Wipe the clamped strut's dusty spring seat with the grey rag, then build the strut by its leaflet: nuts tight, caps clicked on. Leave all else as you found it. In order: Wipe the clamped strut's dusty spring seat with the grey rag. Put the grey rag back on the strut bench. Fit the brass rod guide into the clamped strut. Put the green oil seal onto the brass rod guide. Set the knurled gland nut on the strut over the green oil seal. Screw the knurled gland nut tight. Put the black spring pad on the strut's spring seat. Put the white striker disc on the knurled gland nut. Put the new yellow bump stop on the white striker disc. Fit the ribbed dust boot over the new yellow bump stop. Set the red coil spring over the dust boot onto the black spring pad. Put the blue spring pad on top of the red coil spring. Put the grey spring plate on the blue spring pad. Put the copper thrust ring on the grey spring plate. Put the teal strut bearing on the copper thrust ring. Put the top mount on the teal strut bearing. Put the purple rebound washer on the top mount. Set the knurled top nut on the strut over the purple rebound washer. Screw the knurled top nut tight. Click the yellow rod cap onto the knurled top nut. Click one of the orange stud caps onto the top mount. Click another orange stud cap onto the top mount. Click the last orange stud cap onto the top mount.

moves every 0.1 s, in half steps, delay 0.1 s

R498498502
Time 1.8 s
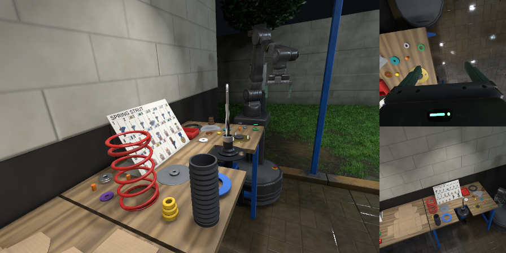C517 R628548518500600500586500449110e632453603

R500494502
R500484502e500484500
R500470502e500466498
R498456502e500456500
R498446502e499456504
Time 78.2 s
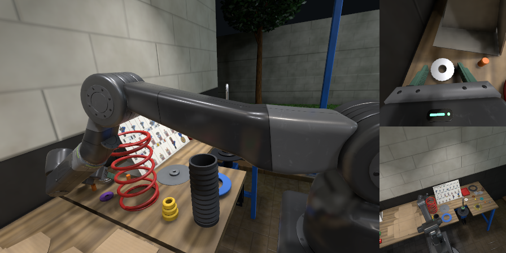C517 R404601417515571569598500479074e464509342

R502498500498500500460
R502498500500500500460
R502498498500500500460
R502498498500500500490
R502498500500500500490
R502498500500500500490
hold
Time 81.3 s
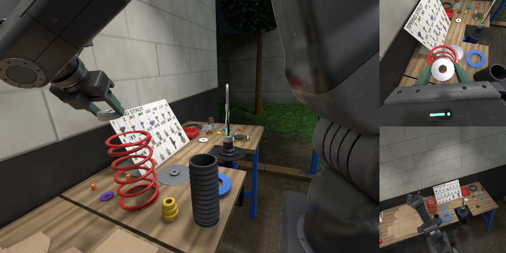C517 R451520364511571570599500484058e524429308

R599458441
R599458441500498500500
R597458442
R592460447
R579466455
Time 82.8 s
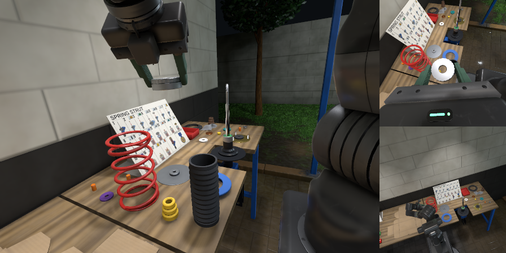C517 R490504343510571570599500486058e565421309

B501467500
B501459500
B502452500
B502446500
B502440500
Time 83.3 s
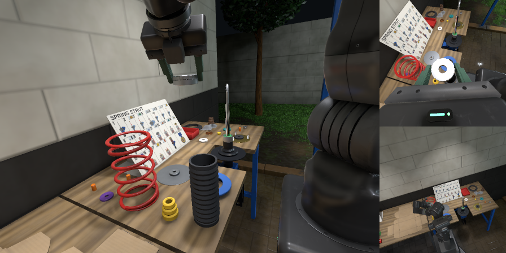C517 R499504361510571570599500486058e573421325

B502436500
B502433500
B502431500
B502431501
B502432501
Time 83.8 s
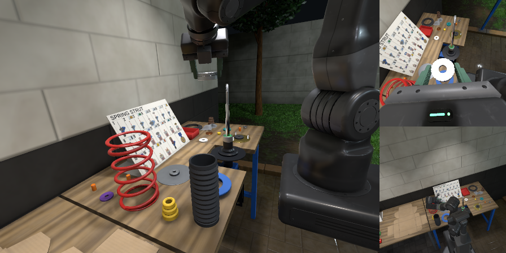C517 R515504393510571570599500486058e588421356

B502435500
B502438500
B502443500
B502449500
B502457500
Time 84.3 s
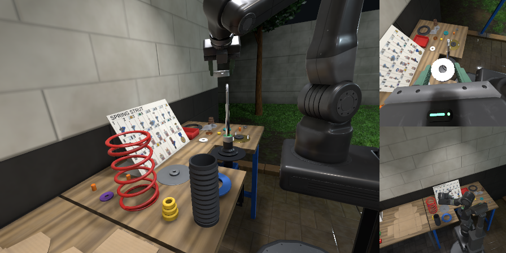C517 R530504424510571570599500486058e604421387

B501464500
B501473500
B500482500
B500491500
hold
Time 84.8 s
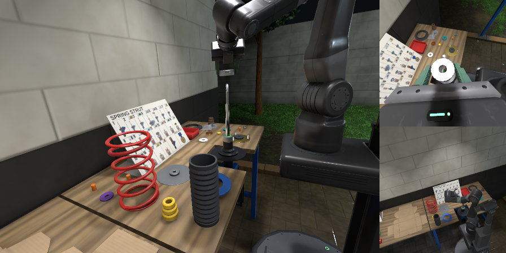C517 R537504438510571570599500486058e612421404

hold
hold
hold
hold
R505506515
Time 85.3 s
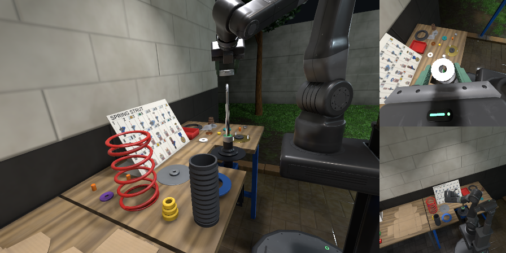C517 R537504438510571570599500486058e612421404

R508512531
R509514537
R507514537
R507514537
R508514535
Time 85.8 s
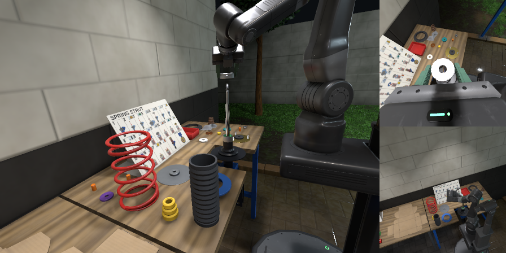C517 R539508446510571570599500486058e612421404

R508512533
R507510529
R505506517
hold
hold
